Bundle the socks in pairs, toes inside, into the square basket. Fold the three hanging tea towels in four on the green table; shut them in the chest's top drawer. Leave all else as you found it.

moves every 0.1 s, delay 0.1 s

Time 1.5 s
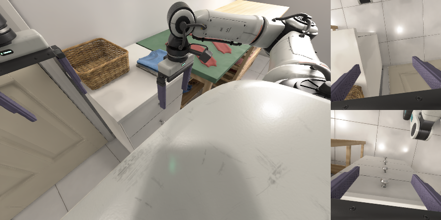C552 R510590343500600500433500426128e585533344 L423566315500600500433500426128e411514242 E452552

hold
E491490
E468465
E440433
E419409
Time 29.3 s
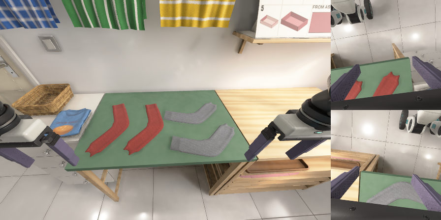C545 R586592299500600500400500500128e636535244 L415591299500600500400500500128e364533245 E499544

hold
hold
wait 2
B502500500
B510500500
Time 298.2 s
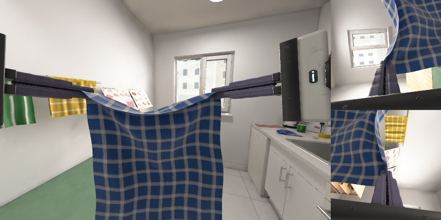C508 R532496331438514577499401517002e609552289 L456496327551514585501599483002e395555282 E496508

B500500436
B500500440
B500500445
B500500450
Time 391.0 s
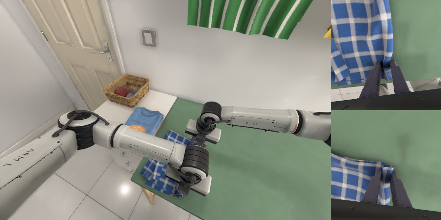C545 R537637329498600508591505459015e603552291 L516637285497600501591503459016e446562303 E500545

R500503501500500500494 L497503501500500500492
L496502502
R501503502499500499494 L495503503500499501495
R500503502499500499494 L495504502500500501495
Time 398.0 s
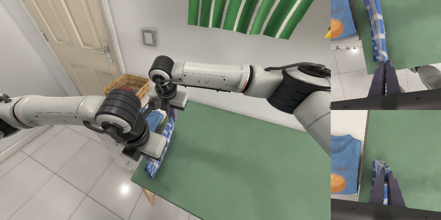C545 R512604344514597520590496458008e575536305 L491604298509599511591496458004e413548302 E500545

R523522490499498507500 L523522490499499507500
R522522490499499506500 L522523490499499506500
R521522491499499505500 L521523490499500505500
R520522491499499505500 L520522491499500505500
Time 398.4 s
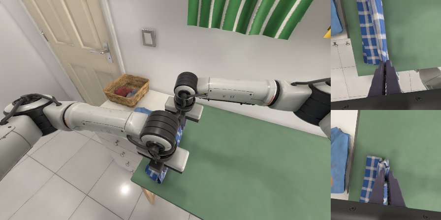C545 R522615340504598519591505460008e591542300 L501615294499600509591505459004e431553305 E500545

R520522491499500505500 L520521491499500504500
R521522491499500505500 L520521491500500504500
R520520492499499505500 L519520491500500504500
R519518492499499504500 L518518491499500504500
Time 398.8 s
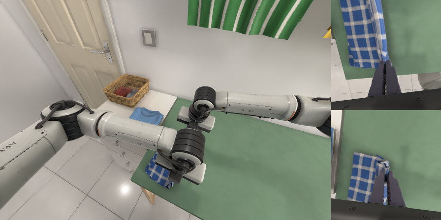C545 R531625336496598518591511460008e603548292 L510624290491599508591512459004e445558304 E500545

R518517492499500504500 L518517492499500504500
R517516493499500505500 L518516492500500504500
R517515493499499505500 L517514492501500503500
R515512494500499504500 L514512493501500503500
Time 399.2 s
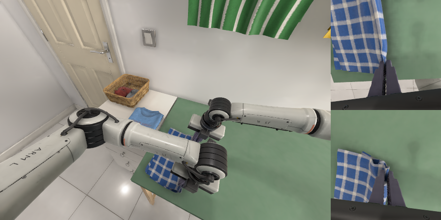C545 R539632332489598516590517461008e612551285 L518632286484598508590518459004e458561301 E500545

R509507497500500502500 L508507496
hold
hold
L500500500
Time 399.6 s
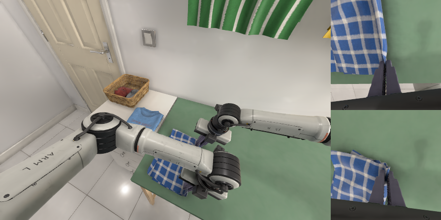C545 R542635331486598516590519461008e614551282 L521634285483598509589520459004e461562300 E500545

hold
hold
R504499498499500498500 L504500497498500498500
R508498496498501495500 L508499495497500496500
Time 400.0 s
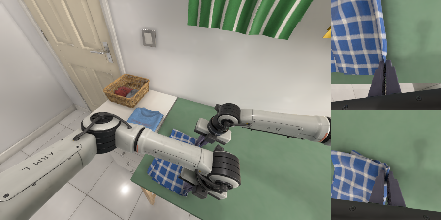C545 R542635330487598516590519461008e614551282 L521634285483598509589519459004e461562300 E500545

R510498495497501494500 L510498495497500495500
R511499495497501494500 L511499495496500494500
R511499495498501494500 L511499495496499494500
R509498496498500495500e498494504 L509499495497499495500
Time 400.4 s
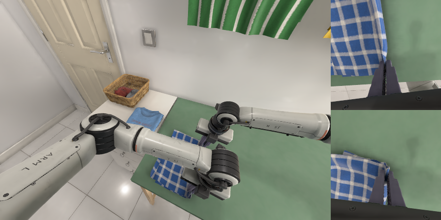C545 R547634328495599512591509459008e613550283 L526634283491600503591509459004e459563300 E500545

R505498498498500497500 L505499497499500497500
hold
hold
hold
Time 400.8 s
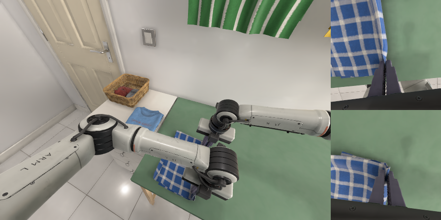C545 R549633327499600510591505459008e613548284 L528633282495600502591505459004e459563300 E500545

R502501499500500500510 L502501499500500500510
R504501498500500500516 L504501498500500500520
R505501498 L505501497
R505501498500500500527 L505501497499500500531
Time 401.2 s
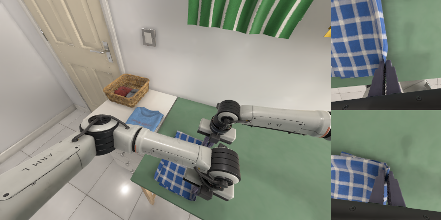C545 R550633327499599510591505459011e614548283 L529633281495600502591505459023e460564299 E500545

R505501498 L504501498
R505500498 L505499498500500500500
R506494497 L506493497
R507486496 L507486497
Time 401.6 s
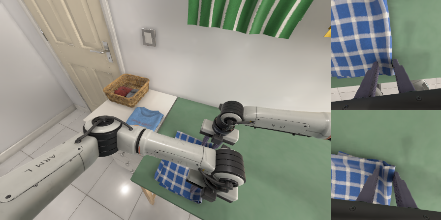C545 R552632326499600510591505459035e616547281 L532632280495600501591505459035e462563298 E500545

R506477497 L506477497
R505471498 L505471498
R504468498 L505468498
R504470498 L504470499
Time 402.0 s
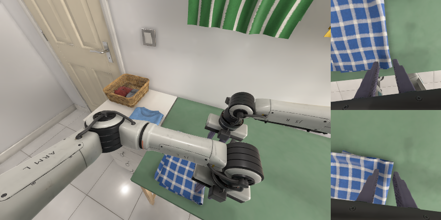C545 R555620324499599510591505459035e619542279 L534620278495600501591505459035e466558299 E500545

R502482499 L502482499
R500495499
R500500500
L500500501
B500500499
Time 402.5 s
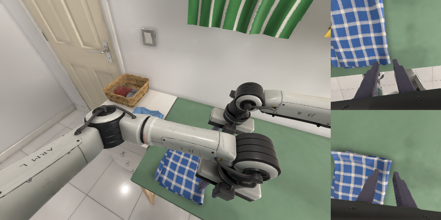C545 R555615324499600510591505459035e620540278 L535616278495600501591505459035e467556300 E500545

B500500491
B500500477
B500500462
R501500499 L501500499 B500500449
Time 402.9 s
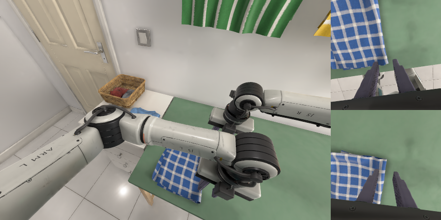C545 R555616324499600510591505459035e620540278 L535616278495600501591505459035e467556300 E500545

R501500499 B500500439
B500500433
R501500500 B500500432
B500500435
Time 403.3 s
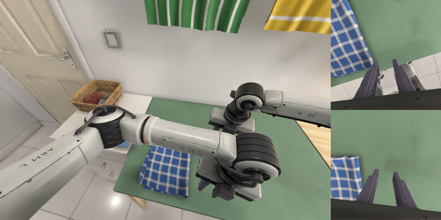C545 R556616324499600510591505459035e620540278 L535616278495600501591505459035e467556300 E500545

B500500442
R499500500 L500500500 B500500453
B500500467
B500500482
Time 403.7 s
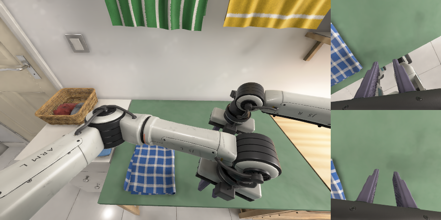C545 R556616324499599510591505459035e620540278 L535616278495600501591505459035e467556300 E500545

R499500501 B503500495
L499500501 B511500501
R499500501 B517500501
B514500500
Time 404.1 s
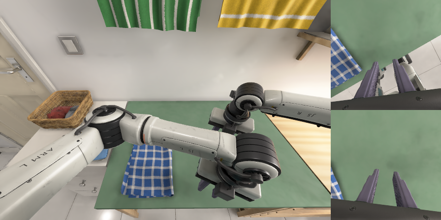C545 R555615324499600510591505459035e620540278 L535616278495600501591505459035e467556300 E500545

hold
hold
hold
hold
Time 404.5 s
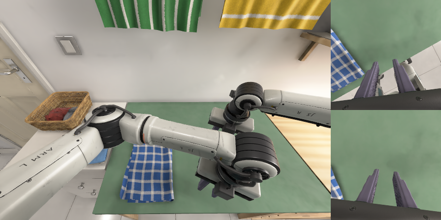C545 R555615324499600510591505459035e620540279 L535615279495600501591505459035e466556300 E500545

hold
hold
E500498
E500482
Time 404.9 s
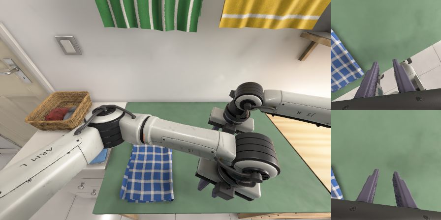C545 R555615324499600510591505459035e620540278 L535616278495600501591505459035e466556300 E500545

E500452
E500419
E500396
E500390
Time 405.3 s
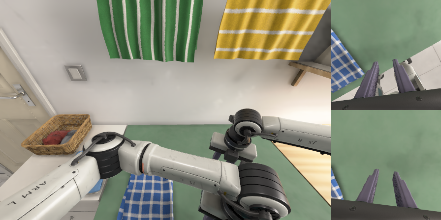C529 R555620321499600510591505459035e620545275 L534621275495600501591505459035e466561296 E500528

E500404
E500435
hold
hold
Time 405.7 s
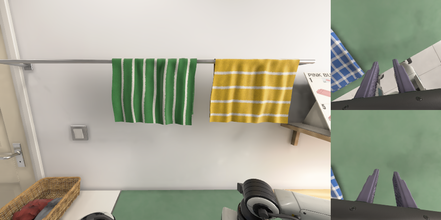C509 R555627319499600510591505459035e620552274 L534627274495600501591505459035e466568294 E500509

hold
hold
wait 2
R498498503502496499500 L493498507503503500500e494490505
R495497506505491497503 L485496515505507500503e486480510
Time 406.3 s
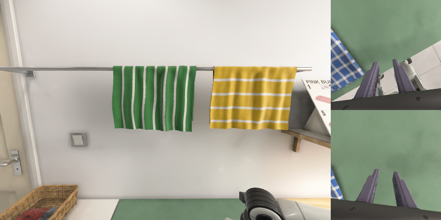C508 R555627319499599510592505460035e619552274 L534628274495600502591505459035e465566295 E500508

R494496507506489497500 L481495518506508500500e482482510
R494496507506489497500 L482495518506508500500e481488508
R494496507506489497500 L482495518507509500500
R494495507506489497500 L481495519507509500500
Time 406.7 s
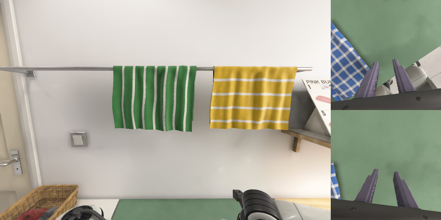C508 R552626323501598519597503476038e618552276 L526625282496599512585509448038e457560299 E500508

R494495508507489496500 L480495519507509500500
R494496508507488496500 L480495520507509500500
R493495508507487497500 L479494520507509500500
R493495508507487497503 L478494520508509500504
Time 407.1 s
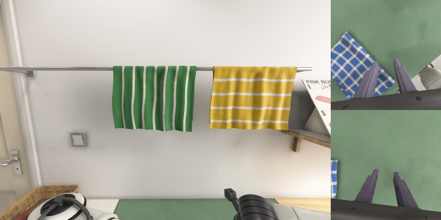C508 R550624326502596529600499494038e617551277 L517623291500597523577515438038e446555301 E500508

R493495507507487496500 L478495520508510500500
R493495508508487496504 L478494521508510500505
R493495508508487496500 L477494521508510500500
R493495508507487496500 L477494521508510500505
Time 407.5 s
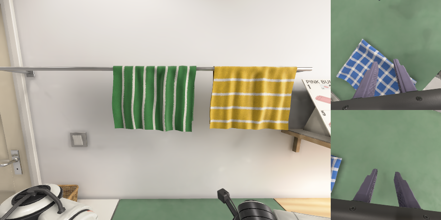C508 R546621330501591541599493514042e616551278 L507620300505593535567523429043e432551302 E500508

R492494508507486496500 L477494522509511500500
R493494508508486496500 L477494522509511500500
R493495508508486496500e503495498 L476493521509511500500
R493495507508485496503 L475493522509511500500
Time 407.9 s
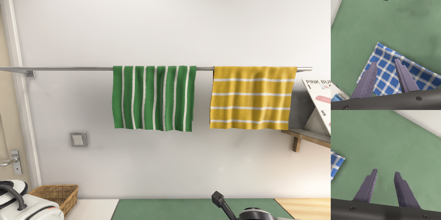C508 R543619333497586551593484534042e617550277 L497618309512588546554533423044e415548298 E500508

R492494507509485496500 L474493522509511499500
R492494508509485496504 L472494522509511499503
R492494507508485496500 L470494523509511500500
R491495507508485496500 L468494524509511500500e452493465
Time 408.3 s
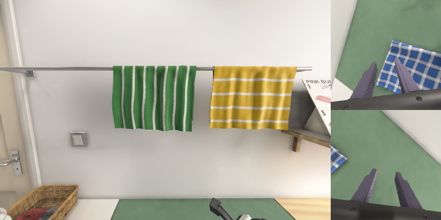C508 R540616336489579560581472551046e618549275 L485614320522581555541544420044e394546287 E500508

R491495507508485496500 L466494524509512500500
R490495506508485496500 L466494524509512500500
R490495506509485496500 L466494523509512499500
R490495506509485495500 L468494523510512499500
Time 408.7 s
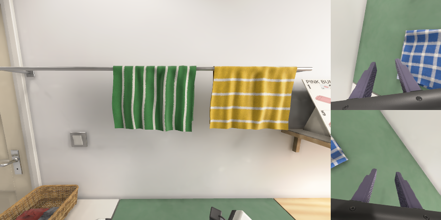C508 R535614339479572566565460564046e620550274 L470612330533572561526555421047e375545268 E500508

R489495506509484495500 L470493523510512500500
R489495506509484496503 L472493522510512500503
R490495506508484496500e505496495 L476493521510512499500
R490494506509484496500e504494496 L481492519509512499500
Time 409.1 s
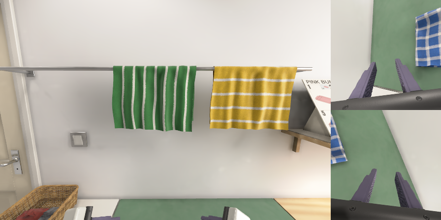C508 R530612342468565569545446572046e621549272 L457609340545563564512566426047e368545254 E500508

R491494506509485496500 L487491518509512500500
R492494506509485496500 L491490518511511500500
R493493507509484496500 L495489517513507500500
R494493507508484495500 L498489515515503500500
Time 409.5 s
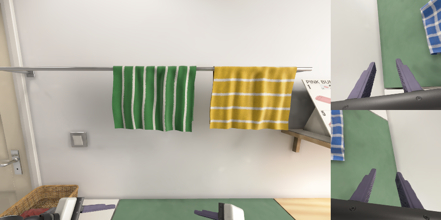C508 R526609345455558568523434571049e623548270 L451605349556552564501577437050e367542253 E500508

R496493507508485495500 L500489512515501500500
R497492506508486496500e504499496 L499488511514500500500
R498492507509490498500e505509493 L499488510513499500500e499515494
R499492507511495499500e505517493 L500487510512500500500e500525492
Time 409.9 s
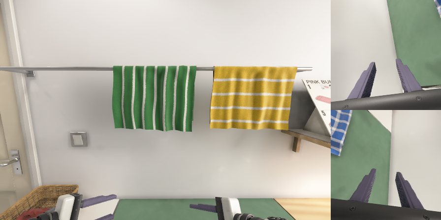C508 R525605348444553564503424565049e624547268 L451600354557537573500589454050e367552250 E500508

R500491507512497499500e504520492 L501486510513500500500e501532491
R500491507512499499500e504524491 L498489509513499500500e503534491
R499490507512500500500e502531490 L498488508511500500500e504529492
R499490507511500501500e501540486 L499489507510500500500
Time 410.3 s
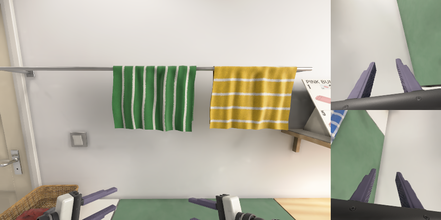C508 R524602351442542570499414550049e626558265 L452595357557524578500596470050e368565246 E500508

R499489508512500501500e497547484 L500488507510500500500
R500488509513500500500e493550482 L500488507511499500500
R501486510513500500500e489549481 L500487507511499500500
R501483511515500501500e484549481 L499485508513500500500
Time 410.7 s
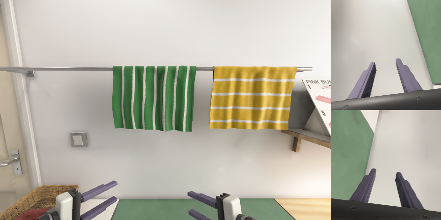C508 R524597355442528576499406534049e623579257 L451590360557512581500599486050e370576244 E500508

R501480513517501501500e480547483 L500482509515500500500
R501479513518501501500e477541486 L500483509514500499500
R501479513518501501500e477534489 L500482509514500499500
R501479512518501500500e478527493 L500482508515500500500
